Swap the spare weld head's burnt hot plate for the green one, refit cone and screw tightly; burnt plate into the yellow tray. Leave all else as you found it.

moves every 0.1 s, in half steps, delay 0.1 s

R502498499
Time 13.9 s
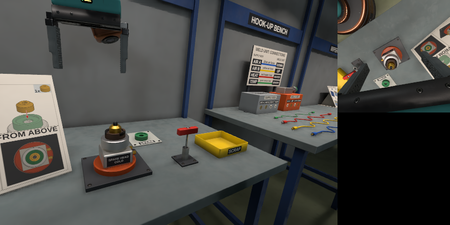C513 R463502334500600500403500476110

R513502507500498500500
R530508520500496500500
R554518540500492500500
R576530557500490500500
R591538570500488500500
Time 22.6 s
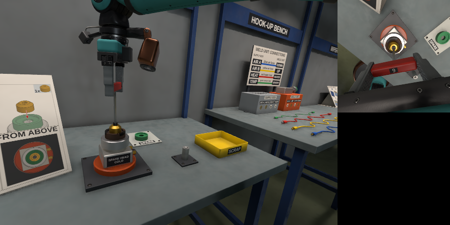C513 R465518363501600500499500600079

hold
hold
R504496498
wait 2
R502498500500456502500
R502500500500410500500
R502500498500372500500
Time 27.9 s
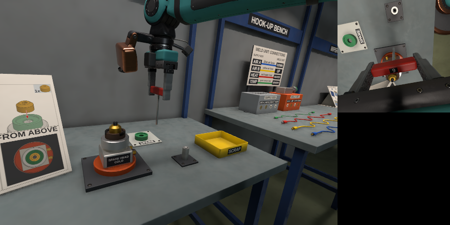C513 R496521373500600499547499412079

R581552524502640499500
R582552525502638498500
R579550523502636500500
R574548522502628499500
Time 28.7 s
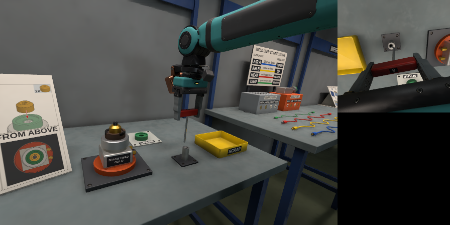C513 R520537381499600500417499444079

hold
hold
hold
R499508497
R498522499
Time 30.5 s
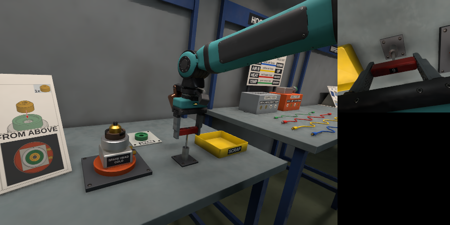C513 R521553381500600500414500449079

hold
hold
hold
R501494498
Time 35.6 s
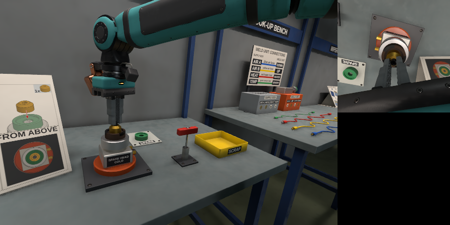C513 R465540363500600500455500411012

R502498499501356502500
R502498498498356502500
R502498498498356500500
R501498498498356499500
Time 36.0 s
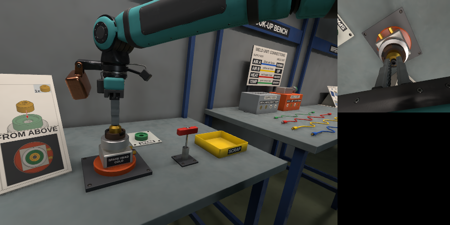C513 R465539363500600500535500406012

R501496498500356500500
R501496499500356500500
R502496499500356500500
R502496499498356501500
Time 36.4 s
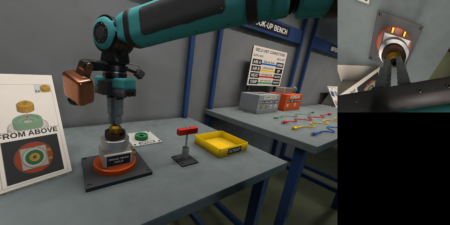C513 R465539363500600500592500461012

R502496498498356500500
R502496498500356500500
R502496498500368500500
R503498499500406500500
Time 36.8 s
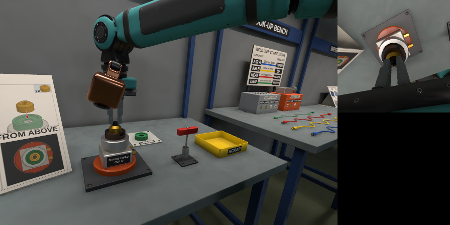C513 R465539363500600500591500540012

R501498498500450500500
hold
hold
hold
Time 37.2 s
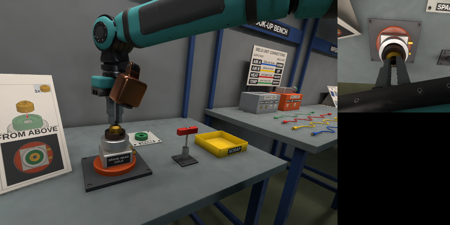C513 R465539363500600500568500574012

R501498499500508500510
R501498499500546500500
R501496499500590500500
R504496499500624500500
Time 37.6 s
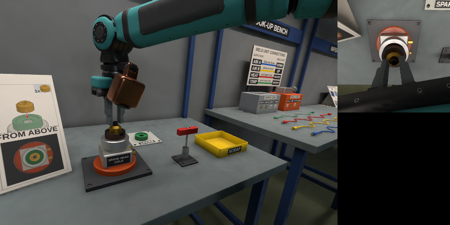C513 R465540363501600500576500565022

R504496498500638500500
R503498499500642500500
R502498499502644500500
R502498498502644500500
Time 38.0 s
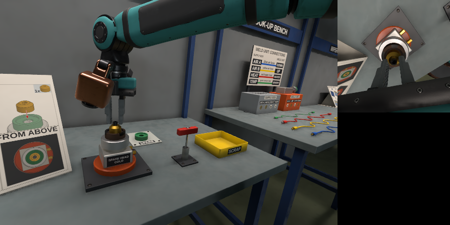C513 R465539363501600499600499494022

R504496497500644500500
R504496499500644500500
R502496499501644502500
R501498499501644501500
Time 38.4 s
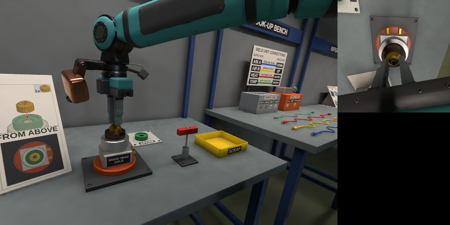C513 R465539363500600499564499423022

R501498498502644501500
R503498499500644500500
R502496498500644500500
R502496498500644500500
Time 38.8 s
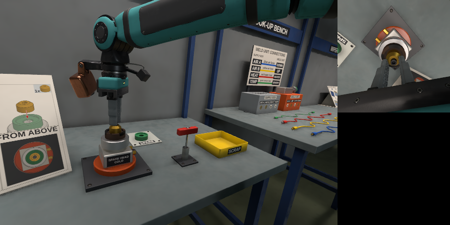C513 R465539363500600499488499401022

R502496498502644500500
R502498499502644499500
R502498499502644499500
R503498500500644500500
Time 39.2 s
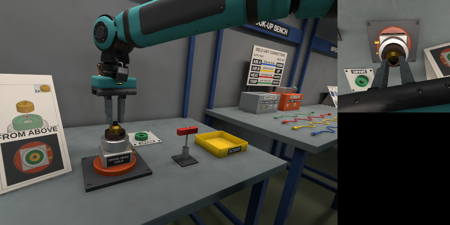C513 R465539363500600500419500441022

R503496499500644500500
R503496499500644500500
R502496498500644500500
R502498498500644500500
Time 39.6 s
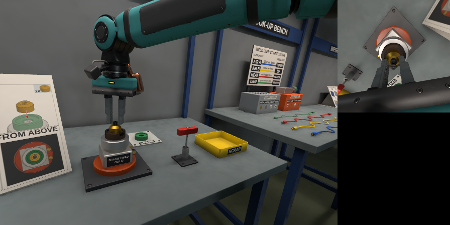C513 R465539363500600500402500518022

R501498498500644500500
R502498499501644497500
R502498499500642497500
R503498500500616500500
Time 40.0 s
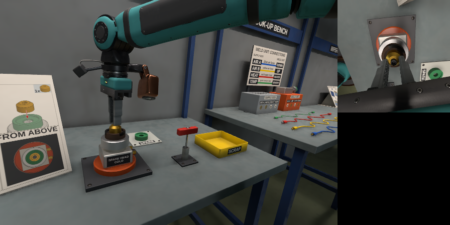C513 R465539363500600500446500584022

R503498499500570500486
R502496499500502500500
R502496498500436500500
R502496498500388500500
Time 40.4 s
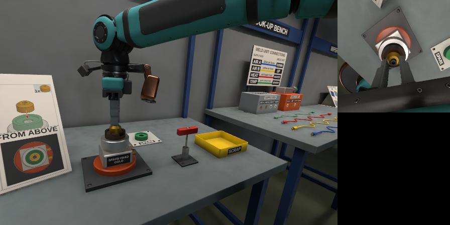C513 R465539363500600500478500597022

R502496499500366500500
R503496499500358500500
R503496500500356500500
R503496500501356502500
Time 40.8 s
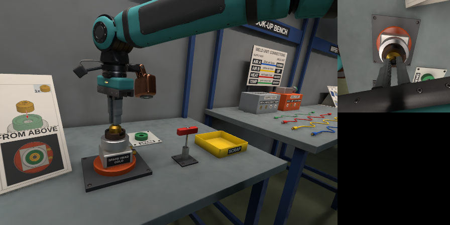C513 R465539363500600500418500557012

R502496499501356502490
R502496499501356502500
R502496498500356502500
R502496498500356502500
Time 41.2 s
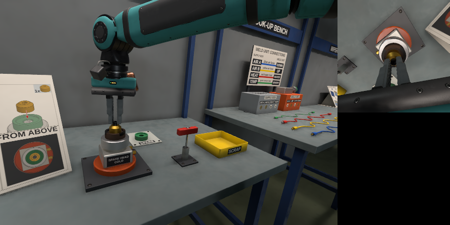C513 R465539363500600500402500479012

R503496499499356502500
R503496499499356502500
R501496498499356502500
R502496499498356501500
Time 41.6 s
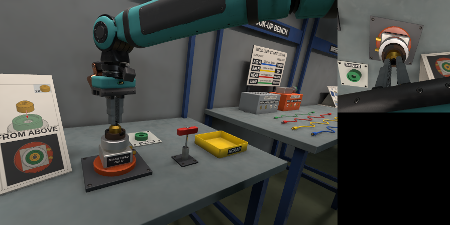C513 R465539363500600500448500415012

R502496499500356500500
R502496500500356500500
R502496498500356500500
R502496498498356502500
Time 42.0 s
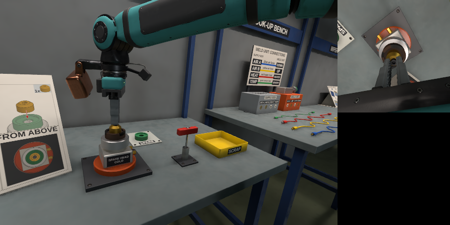C513 R465539363500600500527500404012

R503496499499356502500
R503496499499356502500
R501496499500356500500
R502496499500356500500
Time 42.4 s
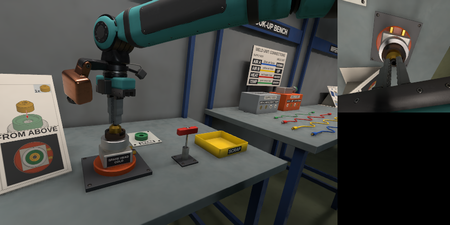C513 R465539363499600500589500454012

R502496499500356500500
R502496500500356500500
R502496500500356500500
R502496499500370500500
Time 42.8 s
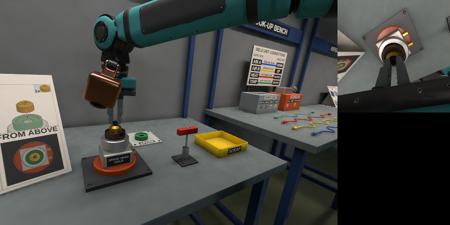C513 R465539363500600499594500533012

R503498499500410500500
hold
hold
hold
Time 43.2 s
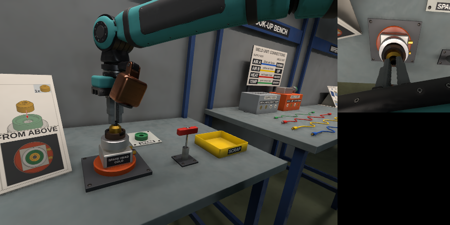C513 R465539363500600499568500573012

hold
R501498499501546499510
R501498499501590499500
R501498499501628499500
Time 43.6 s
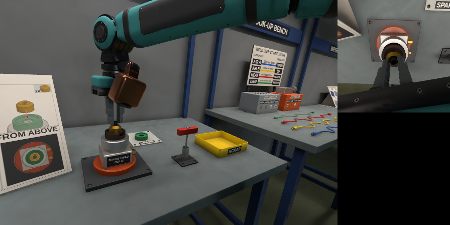C513 R465539363501600500575500566022

R503496500502640501500
R503496499502644501500
R502496499500644500500
R502498498500644500500
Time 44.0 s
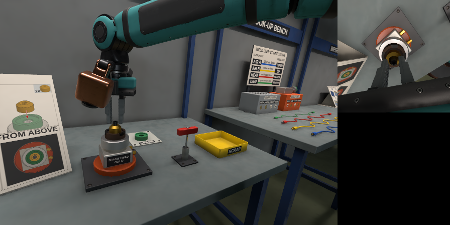C513 R465539363501600500600499494022

R502498498500644502500
R504498499501644502500
R503496498501644502500
R501496499500644500500
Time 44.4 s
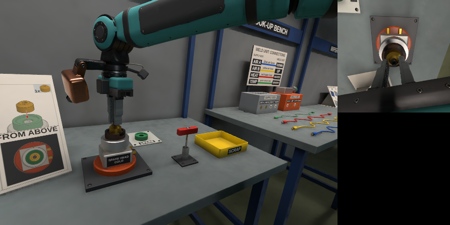C513 R465539363500600500564500423022

R501496498500644500500
R503498499500644500500
R502498498502644500500
R502498498502644500500
